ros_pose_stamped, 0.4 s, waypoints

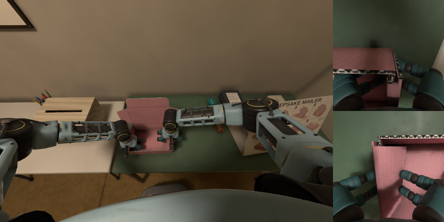R 392 -67 29, 0 0 -100, 10 99 0, 38, tips 19 -27 112, 19 27 112, -19 28 112, -19 -27 112. L 386 148 -5, 0 -2 -100, 9 100 -2, 13, tips 19 15 109, 19 -15 109, -19 -15 109, -19 15 109. Base. Head -8 55. Camera 122 -10 702, 57 -8 -82, -14 -99 0
right_pose: {position: {x: 0.3916, y: -0.0670, z: 0.0291}, orientation: {x: 0.050, y: 0.999, z: 0.000, w: 0.001}}
right_gripper: {position: 0.0381}
right_thumb: {thumb_x: 0.0186, thumb_y: -0.0268, thumb_z: 0.1116}
right_index: {index_x: 0.0186, index_y: 0.0274, index_z: 0.1117}
right_middle: {middle_x: -0.0186, middle_y: 0.0279, middle_z: 0.1121}
right_ring: {ring_x: -0.0186, ring_y: -0.0269, ring_z: 0.1118}
left_pose: {position: {x: 0.3859, y: 0.1476, z: -0.0046}, orientation: {x: 0.044, y: 0.999, z: -0.008, w: 0.001}}
left_gripper: {position: 0.0129}
left_thumb: {thumb_x: 0.0185, thumb_y: 0.0146, thumb_z: 0.1091}
left_index: {index_x: 0.0186, index_y: -0.0145, index_z: 0.1092}
left_middle: {middle_x: -0.0186, middle_y: -0.0149, middle_z: 0.1093}
left_ring: {ring_x: -0.0186, ring_y: 0.0146, ring_z: 0.1092}
base: {forward: 0.0000, left: 0.0000, turn_left: 0.000}
head: {pan: -0.137, tilt: 0.960}

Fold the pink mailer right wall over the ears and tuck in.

right_pose: {position: {x: 0.3708, y: -0.0667, z: 0.0229}, orientation: {x: 0.050, y: 0.998, z: -0.002, w: 0.027}}
right_gripper: {position: 0.0322}
right_thumb: {thumb_x: 0.0185, thumb_y: -0.0202, thumb_z: 0.1094}
right_index: {index_x: 0.0186, index_y: 0.0275, index_z: 0.1127}
right_middle: {middle_x: -0.0186, middle_y: 0.0274, middle_z: 0.1117}
right_ring: {ring_x: -0.0186, ring_y: -0.0213, ring_z: 0.1096}
left_pose: {position: {x: 0.3857, y: 0.1493, z: -0.0123}, orientation: {x: 0.043, y: 0.999, z: -0.002, w: 0.000}}
left_gripper: {position: 0.0167}
left_thumb: {thumb_x: 0.0185, thumb_y: 0.0129, thumb_z: 0.1081}
left_index: {index_x: 0.0186, index_y: -0.0195, index_z: 0.1142}
left_middle: {middle_x: -0.0186, middle_y: -0.0169, middle_z: 0.1133}
left_ring: {ring_x: -0.0186, ring_y: 0.0128, ring_z: 0.1084}
head: {pan: -0.136, tilt: 0.960}
